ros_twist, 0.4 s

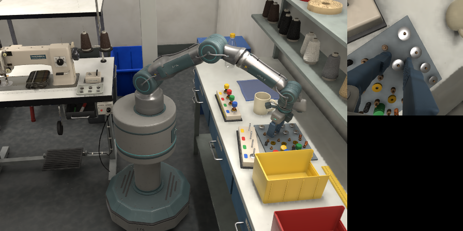R 666 -174 24, -6 25 -97, 63 76 15, 34. Camera 357 -1580 1025, -10 82 -56, 99 12 0

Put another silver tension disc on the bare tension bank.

twist: {linear: {x: -0.001, y: 0.000, z: 0.002}, angular: {x: 0.00, y: 0.00, z: 0.00}}
gripper: {position: 0.023}
